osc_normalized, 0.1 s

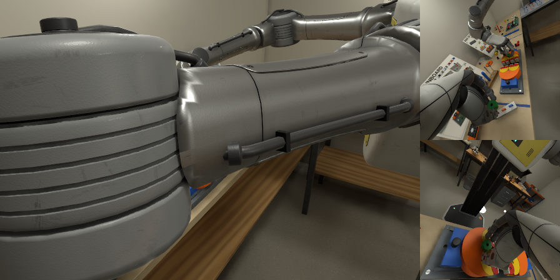R 545 -57 85, 1 1 -100, -93 37 0, 33, tips 14 26 134, 25 75 136, 7 75 135, -11 43 71. L 519 271 183, 0 0 -100, -58 81 0, 16, tips 16 -34 134, 26 -66 135, 6 -66 135, -11 -47 60. Base. Camera 98 682 533, 47 -76 -45, -85 -53 0

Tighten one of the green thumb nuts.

[0.000, -0.004, -0.003, 0.000, 0.003, 0.316, 0.39, 0.002, 0.010, 0.001, 0.000, -0.015, 0.000, 0.000, -0.013, 0.000, 0.000, 0.000, 0.000, 0.000, 0.000, 0.000, 0.000, 0.000, 0.000, 0.98, 0.000, 0.000, 0.000, 0.000, 0.000, 0.000, 0.000, 0.000, 0.000, 0.000, 0.000, 0.000, 0.000, 0.000, 0.000]
